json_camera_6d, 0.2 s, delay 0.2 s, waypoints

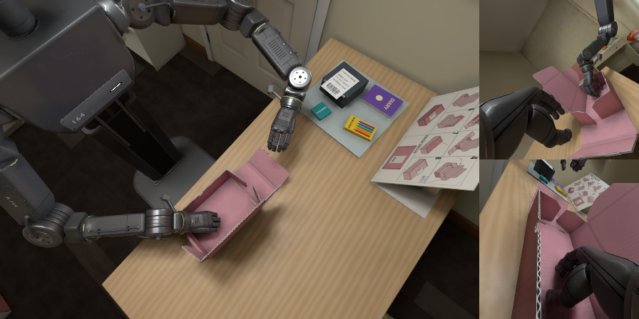R -109 203 871, 9 35 93, 98 -17 -3, 33, tips 12 18 104, 18 65 105, 3 62 105, -10 64 102, -23 66 92. L 104 -47 805, -14 78 61, 37 -53 76, 25, tips 12 -19 104, 18 -57 105, 3 -57 105, -11 -57 102, -23 -61 92. Base. Camera 1669, -8 -35 -93
{"right": {"position": [-0.109, 0.203, 0.871], "rotation": [-0.152, -0.921, 0.360, 0.984, -0.173, -0.028], "gripper": 0.033, "thumb": [0.012, 0.018, 0.104], "index": [0.018, 0.065, 0.105], "middle": [0.003, 0.062, 0.105], "ring": [-0.010, 0.064, 0.102], "little": [-0.023, 0.066, 0.092]}, "left": {"position": [0.104, -0.047, 0.805], "rotation": [-0.920, -0.328, 0.213, 0.367, -0.534, 0.762], "gripper": 0.025, "thumb": [0.012, -0.019, 0.104], "index": [0.018, -0.057, 0.105], "middle": [0.003, -0.057, 0.105], "ring": [-0.011, -0.057, 0.102], "little": [-0.023, -0.061, 0.092]}, "base": [0.000, 0.000, 0.000]}

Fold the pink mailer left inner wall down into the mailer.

{"right": {"position": [-0.108, 0.208, 0.883], "rotation": [-0.144, -0.923, 0.358, 0.986, -0.165, -0.029], "gripper": 0.018, "thumb": [0.013, 0.030, 0.102], "index": [0.018, 0.061, 0.105], "middle": [0.003, 0.061, 0.106], "ring": [-0.010, 0.064, 0.102], "little": [-0.023, 0.066, 0.092]}, "left": {"position": [0.135, -0.043, 0.855], "rotation": [-0.938, -0.285, 0.197, 0.326, -0.533, 0.781], "gripper": 0.018, "thumb": [0.012, -0.022, 0.104], "index": [0.018, -0.052, 0.105], "middle": [0.003, -0.052, 0.105], "ring": [-0.011, -0.051, 0.102], "little": [-0.023, -0.055, 0.092]}, "base": [0.000, 0.000, 0.001]}
